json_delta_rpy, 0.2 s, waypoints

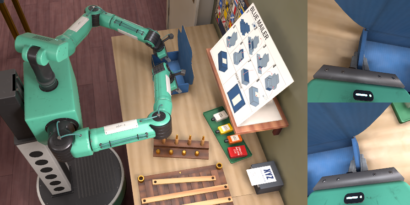R 669 93 892, 49 -2 -87, -6 -100 -1, 10. L 674 333 880, 46 -2 -89, -5 -100 -1, 9. Base. Camera 291 -955 2373, 12 55 -82, 97 -23 -1

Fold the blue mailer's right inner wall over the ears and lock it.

{"right": {"position": {"x": -0.5, "y": 0.0, "z": -26.8}, "rotation": {"roll": -0.1, "pitch": 0.0, "yaw": -0.2}, "grip": 0.08}, "left": {"position": {"x": 1.0, "y": -0.3, "z": -4.2}, "rotation": {"roll": 0.0, "pitch": -1.6, "yaw": -0.1}, "grip": 0.00}, "base": {"forward": -0.1, "left": 0.0, "turn_left": 0.0}}
